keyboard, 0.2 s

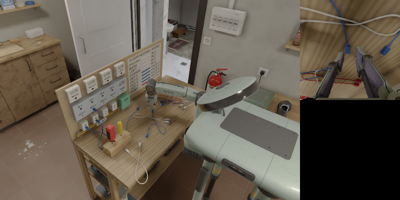R 24 1044 1261, 3 97 25, -99 -1 15, 27. Base. Camera 1919, 1 62 79, 100 -1 0

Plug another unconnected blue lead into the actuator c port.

> d8 f11 w4
